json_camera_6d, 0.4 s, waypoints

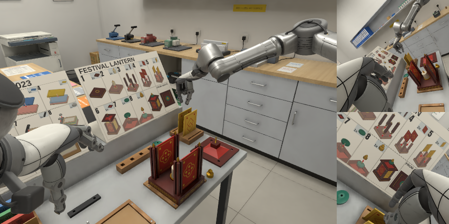R 69 -50 970, 1 90 44, -72 -30 62, 4, tips 16 36 135, 17 66 136, 7 47 80, -11 43 71. L -160 113 406, 9 69 72, -21 72 -66, 104, tips 9 10 133, 25 -112 135, 6 -113 135, -11 -113 131. Base. Camera 584, -2 -89 -45
{"right": {"position": [0.069, -0.050, 0.970], "rotation": [-0.689, 0.327, -0.647, -0.725, -0.299, 0.620], "gripper": 0.004, "thumb": [0.016, 0.036, 0.135], "index": [0.017, 0.066, 0.136], "middle": [0.007, 0.047, 0.080], "ring": [-0.011, 0.043, 0.071]}, "left": {"position": [-0.160, 0.113, 0.406], "rotation": [0.972, 0.091, -0.215, -0.214, 0.716, -0.664], "gripper": 0.104, "thumb": [0.009, 0.010, 0.133], "index": [0.025, -0.112, 0.135], "middle": [0.006, -0.113, 0.135], "ring": [-0.011, -0.113, 0.131]}, "base": [0.000, 0.000, 0.000]}

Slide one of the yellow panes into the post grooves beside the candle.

{"right": {"position": [0.078, -0.030, 1.013], "rotation": [-0.690, 0.328, -0.645, -0.724, -0.304, 0.619], "gripper": 0.005, "thumb": [0.016, 0.035, 0.134], "index": [0.017, 0.065, 0.135], "middle": [0.007, 0.047, 0.080], "ring": [-0.011, 0.043, 0.071]}, "left": {"position": [-0.160, 0.113, 0.406], "rotation": [0.971, 0.096, -0.217, -0.219, 0.714, -0.665], "gripper": 0.104, "thumb": [0.009, 0.010, 0.133], "index": [0.025, -0.112, 0.135], "middle": [0.006, -0.113, 0.135], "ring": [-0.011, -0.113, 0.131]}, "base": [0.000, 0.000, -0.001]}
